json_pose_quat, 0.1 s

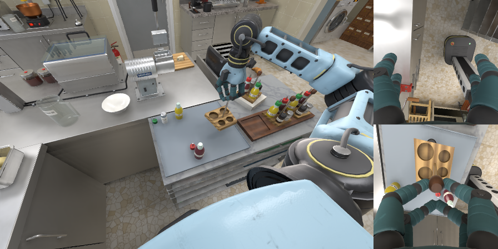R 398 -379 257, 0 0 -100, -100 -3 0, 15, tips 18 -14 129, 19 16 130, -19 5 125, -19 -5 125. L 357 359 356, 0 0 -100, 0 -100 0, 112, tips 19 66 131, 19 -66 131, -19 -66 131, -19 66 131. Base. Head -30 52. Camera 118 -38 612, 53 -31 -79, -50 -87 0
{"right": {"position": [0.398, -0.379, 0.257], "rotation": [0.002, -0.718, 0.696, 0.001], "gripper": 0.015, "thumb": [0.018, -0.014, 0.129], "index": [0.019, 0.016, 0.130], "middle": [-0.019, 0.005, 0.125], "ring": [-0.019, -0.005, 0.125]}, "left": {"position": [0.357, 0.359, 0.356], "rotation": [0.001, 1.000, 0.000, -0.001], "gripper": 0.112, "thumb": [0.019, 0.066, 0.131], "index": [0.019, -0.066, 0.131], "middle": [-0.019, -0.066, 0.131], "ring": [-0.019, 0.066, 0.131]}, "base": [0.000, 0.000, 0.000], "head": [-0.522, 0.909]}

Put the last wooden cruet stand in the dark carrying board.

{"right": {"position": [0.371, -0.447, 0.267], "rotation": [-0.003, -0.703, 0.711, 0.000], "gripper": 0.000, "thumb": [0.018, 0.014, 0.112], "index": [0.019, -0.027, 0.097], "middle": [-0.019, -0.024, 0.102], "ring": [-0.019, 0.025, 0.101]}, "left": {"rotation": [0.000, 1.000, 0.000, -0.001]}, "head": [-0.521, 0.908]}
